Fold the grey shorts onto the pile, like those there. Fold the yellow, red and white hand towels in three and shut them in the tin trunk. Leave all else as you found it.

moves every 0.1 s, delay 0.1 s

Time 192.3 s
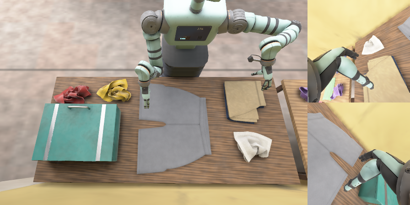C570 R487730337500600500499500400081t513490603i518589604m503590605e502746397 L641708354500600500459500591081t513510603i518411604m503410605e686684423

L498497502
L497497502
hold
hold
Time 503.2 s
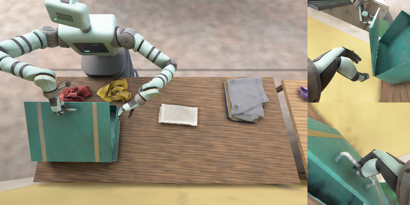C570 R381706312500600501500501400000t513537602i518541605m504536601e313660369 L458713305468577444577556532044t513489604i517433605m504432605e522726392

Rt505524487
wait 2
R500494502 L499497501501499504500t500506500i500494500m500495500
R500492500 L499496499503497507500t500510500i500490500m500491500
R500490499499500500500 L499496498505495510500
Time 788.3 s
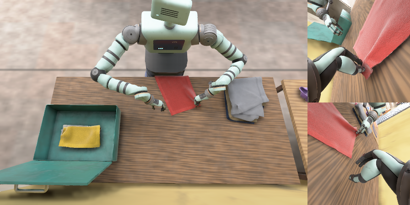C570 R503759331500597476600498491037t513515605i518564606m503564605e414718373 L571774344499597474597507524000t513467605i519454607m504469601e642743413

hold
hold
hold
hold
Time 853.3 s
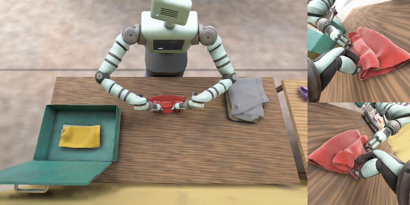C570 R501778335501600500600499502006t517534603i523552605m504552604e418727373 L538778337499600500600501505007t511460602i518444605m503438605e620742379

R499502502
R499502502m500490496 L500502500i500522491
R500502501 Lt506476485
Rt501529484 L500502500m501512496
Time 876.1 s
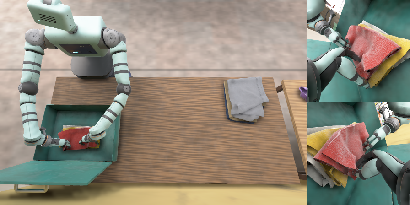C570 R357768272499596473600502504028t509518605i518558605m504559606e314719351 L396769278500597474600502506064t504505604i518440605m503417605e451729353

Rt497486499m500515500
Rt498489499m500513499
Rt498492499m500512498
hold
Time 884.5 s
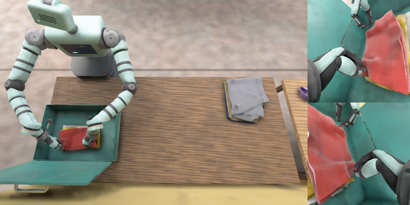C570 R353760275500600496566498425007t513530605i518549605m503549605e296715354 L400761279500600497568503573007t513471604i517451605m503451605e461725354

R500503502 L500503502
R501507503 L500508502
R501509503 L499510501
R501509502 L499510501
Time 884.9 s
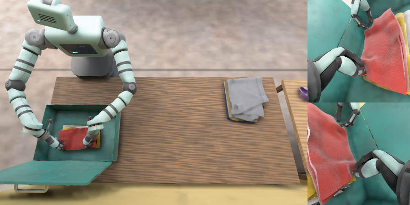C570 R353763275500600497566498425007t513530605i518549605m503549605e296716354 L399763279500600497568503573007t513471604i517451605m503451605e461727355

R501509502 L499509501
R501508503 L499508502t500497500i500501500
R501505503 L500505502t500493498i500504499m500502499
Lt501488496i500507497m500504498
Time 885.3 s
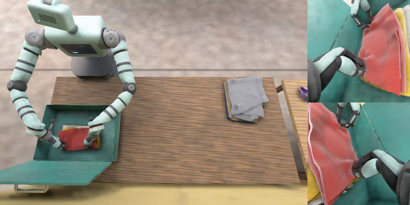C570 R353768276500600497566498425007t513530605i518549605m503549605e296719355 L399768279500600497568503573004t513468604i517453605m503451605e460729355

L500499501500499500500t501491497i500506498m500503499
R500498501 Lt500497499i500502499
Lt499507503i500495502m500497502
Li500494502
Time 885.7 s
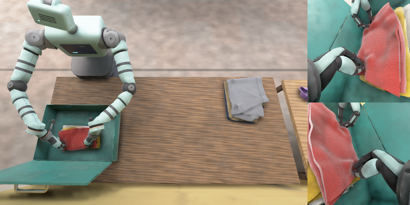C570 R353768276500600497566498425007t513530605i518549605m503549605e297719355 L399768279500600497567503574000t513464603i518454604m503454604e460729355

Lt500506502i500494502
hold
Li500497501
Rt499500500
R500499501
L500499501
R500499502 L500500501i500499500
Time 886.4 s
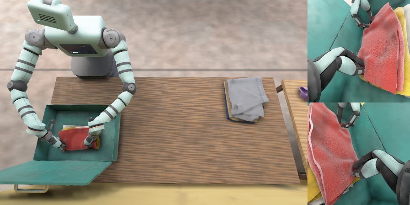C570 R353768275500600496566498425007t512529605i518549605m503549605e297719355 L399768279500600497567503574007t513470605i518449606m503451605e460729355

Ri500500501
R500499501 Li501500500
R500500501t501500500
hold
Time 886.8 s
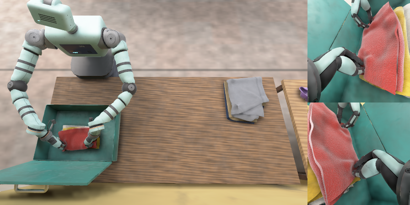C570 R353768275500600496566497425007t512529605i518549606m503549605e297719355 L399768279500600497567503574007t513470605i518450606m503451605e460729355

hold
Ri500500499 L500499502i499500500
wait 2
Ri500501500
L501499501
R499499501 L501500501
R498500501 L502501501
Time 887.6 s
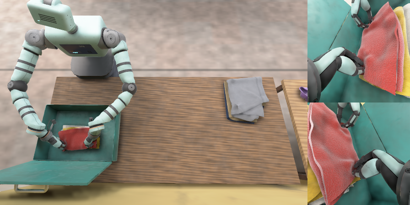C570 R353768275500600496566498425007t513529605i518549605m503549605e297720355 L399769279500600497567503574007t513470605i517450605m503451605e460729355

R498501502 L502502501i500501500
R498501502 L503501501
R497501501 L503500502
R496500501 L503500502
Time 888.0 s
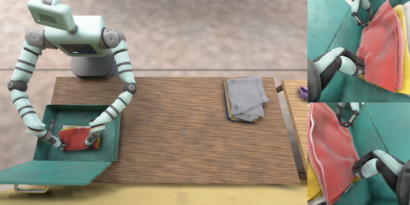C570 R352769276500600496566497425007t513530604i518549605m503549605e296720355 L400770279500600497567503574007t513470605i517451605m503451605e460730356

R496500501 L503500501i501500500
R497499501 L504499501
R496499501t499499500 L504499501
R496499501 L504499502
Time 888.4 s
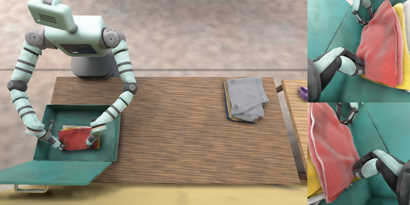C570 R351769275500600496566497425006t514530604i518549605m503549605e295720356 L402770279500600497567503574007t513470605i518451606m503451605e461730356

R496499501t498498500 L504499502
R496499501i500499500 L504499501
R497499501 L503499501i499500499
hold
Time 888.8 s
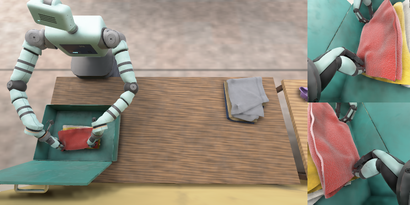C570 R349769275500600496566497425007t513530604i518550605m503549605e295720356 L403770279500600497567503574007t513470605i518451606m503451605e462730357

hold
Rt499498501 L500498502
hold
Li500500501
R499495502 L500496501
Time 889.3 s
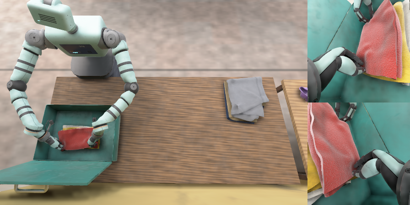C570 R349769275500600496566497425008t512529605i518549605m503549605e295720356 L404770279500600497567503574007t513470605i517451605m503451605e463730357

R499490502t500499500 L500491501500501499500
R500485501 L500485501
R501481501500499499500 L500480502
R501479502500500499500t501501500 L500478502
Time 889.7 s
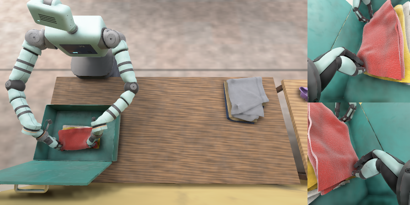C570 R349764275500600497566497425008t512528605i518549605m503549605e294718356 L404765279501600497568502573007t513470605i517451606m503451605e463728356

R501479503 L500479502
R501479505500502500500 L501479503
R501479507500503500500 L502478505
R502480509500504500500 L503479507
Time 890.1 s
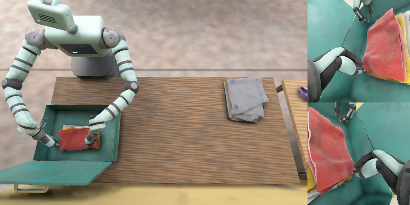C570 R349756277501600496564497423007t513529605i518549605m503549605e291713356 L404756280501600497568502573007t513470605i517451606m503451605e465724355

R503480510500504500500 L504479507
R503480511500503500500 L503479508
R503480511500503500500 L504479508
R503480510500504500500 L504480508
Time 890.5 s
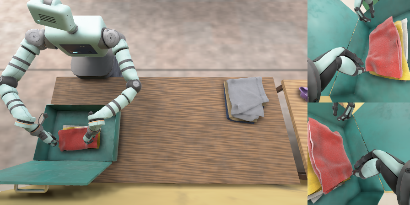C570 R351747281500600496560497420007t513529605i518549605m503549605e288709357 L406747283501600497568502573007t513470605i517451606m503451605e468720355

R502481510500504500500 L504480507
R502480510500504500500 L503480506
R501480510500504500500 L503480506
R501481510500504499500 L503482507
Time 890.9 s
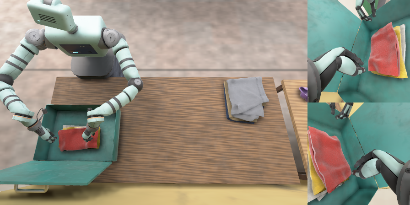C570 R351739285500600496555497416007t513529605i518549605m503549605e286704357 L407739285501600497568502573007t513470605i517451606m503451605e471715356

R502482510500504499500 L503482507
R502485509501503500500 L503484505
R501488507500503500500 L502488504
R500492504500502500500 L502492503
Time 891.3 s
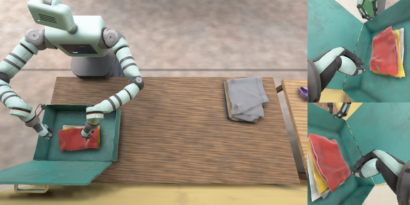C570 R352733288500600496550496413007t513529605i518549605m503549605e284700358 L408733287501600497568502573007t513470605i517451606m503451605e473712356

L501496502
hold
hold
R500498502t500495500i500506500m500505500 L502498501500498502500t500505500i500495500m500495500
R500498503500501500500t500494500m500506500 L504497501501495504500t500511500i500490500m500489500
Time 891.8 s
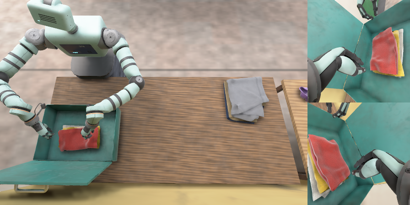C570 R352733288501600496550497413007t513529605i518549605m503549605e284699358 L409733287500600497568502574007t513470605i517451606m503451605e473712356

R501498504500502500500i500506500e501496500 L506496501502492506500t500516500i500485500m500484500
R501498504500502500500 L506495501502490507500t500518500i500482500m500483500
R501496504500502500500 L507495501502490508500t500519500i500481500m500483500
R500497504 L507496500502490508500t500514500m500486500
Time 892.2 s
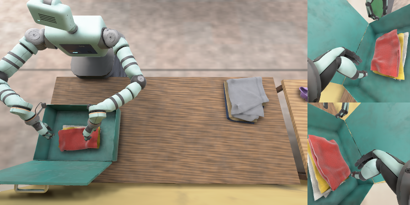C570 R352732289500600496547497412019t513524605i518555605m503555605e284698359 L411731287491600499557506582041t513487605i518434606m503434605e477712358

R500496503500502500500 L507495500502490507500
R501496503 L507495500503490507500
R501495504500502500500 L507495500503490507500
R501495505501502500500 L507495500502490507500
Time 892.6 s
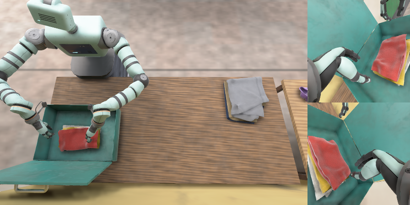C570 R353731290500600496545497411019t513524605i518555605m503555605e284697359 L414730287480598501543508590063t513498605i518423606m503423605e480713360

R501494504501502500500 L507494500502490508500
R501493504500502500500 L507494499502490508500
R501493504 L507494499502490507500
R502494504500502500500 L507494499502490507500
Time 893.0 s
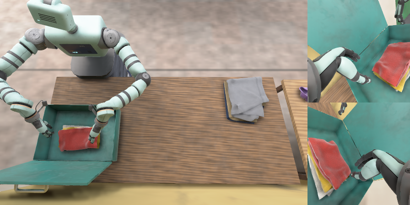C570 R353729291500600497542497409019t513524605i518555605m503555605e284695359 L417728286468595500528509596063t513499605i518423606m503422605e483713362

R502493504 L506494499502490508500
R502492504500502500500 L506494499503490508500
R502492505500502500500 L507494499503490507500
R502492505500502500500 L507494499502490507500
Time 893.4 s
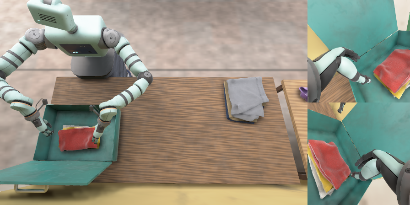C570 R354727293500600497540497408019t513524605i518555605m503555605e285693359 L419726285458591498512507599063t513499605i518423606m503422605e485713364

R502491504500502500500 L507493498502490507500
R502491504501502500500 L506493498502490507500
R502491505 L506493498502491507500
R502491505500502500500 L507493498502490507500
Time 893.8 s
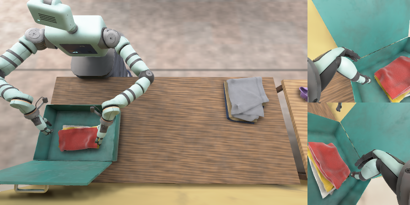C570 R355723294500600498537498407019t513524605i518555605m503555605e285690359 L422723283449586494496504600063t513499605i518423606m503422605e487712365

R502490505 L507493498502490508500
R503490505500502500500 L506493498502490508500
R503490504500502500500 L506493497503490507500
R503489504500502500500 L507493497503490507500
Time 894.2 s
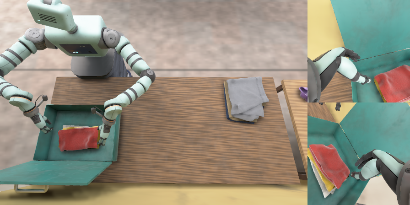C570 R356720296500600498535498406019t513524605i518555605m503555605e286688359 L424721282441580489482500598063t513499605i518423606m503422605e488712366

R503489505500502500500 L507493497502490507500
R503489505500502500500 L506493497502490507500
R503488505501502500500 L506492497502490507500
R502488505 L506492497502490507500
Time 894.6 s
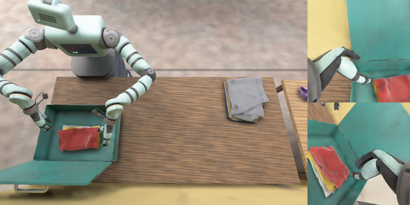C570 R358716297500600498531498405019t513524605i518555605m503555605e288685359 L428718279434573482466492594063t513499605i518423606m503422605e489711367

R503488505500502500500 L506492497502490508500
R503488505 L506492496502490508500
R503488505500502500500 L506492496502490507500
R503488505500502500500 L506492496502490507500
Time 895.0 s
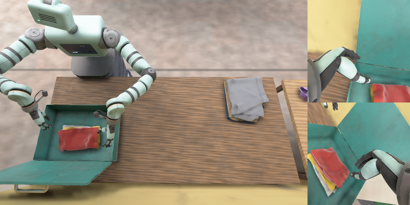C570 R359711299500600499529499404019t513524605i518555605m503555605e289681359 L431715277429566474454484587063t513499605i518423606m503422605e490710367

R503488505500502500500 L506492496503490507500
R504487505500502500500 L505492496503490507500
R504487505 L505492496502490507500
R503487505500502500500 L506492495502490507500
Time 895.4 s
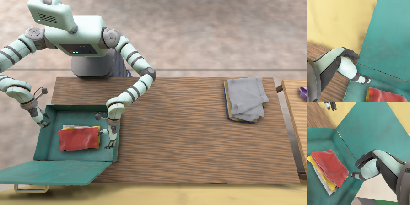C570 R361706301500600499526499403019t513524605i518555605m503555605e291678359 L433712274427559466443475578063t513499605i518423606m503422605e489709367

R504487505 L506491495502490507500
R504487505501502500500 L505491495502490508500
R503487505500502500500 L505492495502490508500
R504487506500502500500 L506492495502490507500
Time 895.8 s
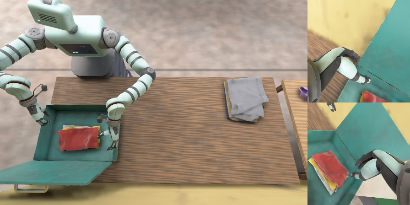C570 R363701302500600500523500403019t513524605i518555605m503555605e293674359 L436709271426551456435465568063t513499605i518423606m503422605e488707366

R504486506500502500500 L506491495502490507500
R504486505500502500500 L505491494502490507500
R504486505500503500500 L505491493497493505500
R505485505500503500500 L506492492492496502500
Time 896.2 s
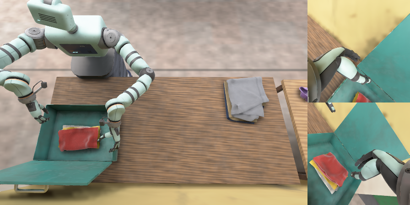C570 R365696304499600500520500402019t513524605i518555605m503555605e295671360 L438706268428546448431457558063t513499605i518423606m503422605e487706365

R505483506500504500500 L506491489489499501500
R507482506500505500500 L506490486488500500500
R508480506500504500500 L506490483487500500500
R508479506500504500500 L506491480487499500500
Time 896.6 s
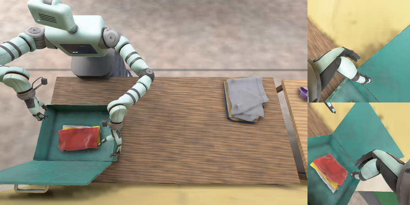C570 R368689306499600500514500401019t513524605i518555605m503555605e301664361 L442702261428535439430465562063t513499605i518423606m503422605e486709364

R508478506500505500500 L506490477487499500500
R509477506500505500500 L505489475487500500500
R510476506499504500500 L505489475487500500500
R510476506499504500500 L506489474487499500500
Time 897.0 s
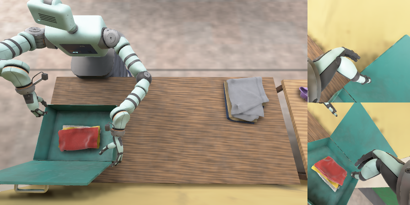C570 R373679308499600500507500400019t513524605i518555605m503555605e308657363 L445698250428522434430477568063t513499605i518423606m503422605e480711360

R509477506500504500500 L505489475487499500500
R508478506500504499500 L504490477488500500500
R507482505500503499500 L503491482491500501500
R504487504500502500500 L502493488493499501500
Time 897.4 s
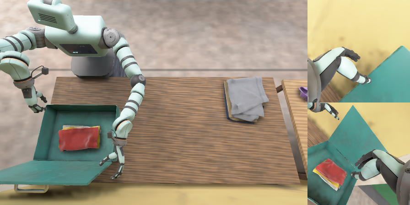C570 R377671310500600500501500400019t513524605i518555605m503555605e313653365 L447694240428512431430489571063t513499605i518423606m503422605e473710356

R501493503 L501496495496499500500
hold
hold
hold
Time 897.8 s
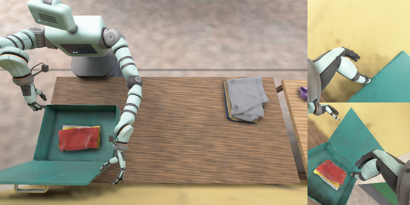C570 R378668310500600500500500400019t513524605i518555605m503555605e316651366 L448693236429507430430493571063t513499605i518423606m503422605e470709354

hold
L498498503
R498499502 L496498504
hold
R498499501
hold
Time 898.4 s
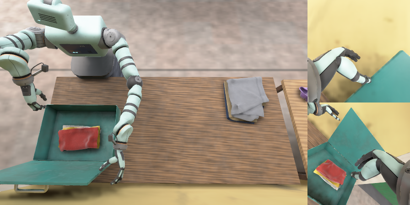C570 R378668310500600500500500400019t513524605i518555605m503555605e316651366 L447693236429507430430492571063t513499605i518423606m503422605e470709354

hold
L495498502
L491498503
L488498503
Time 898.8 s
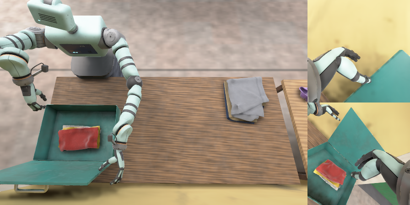C570 R378668310500600500500500400019t513524605i518555605m503555605e316651366 L446693236429507430430492571063t513499605i518423606m503422605e469709354

L486497503
L485497503
L486498502
L485498502
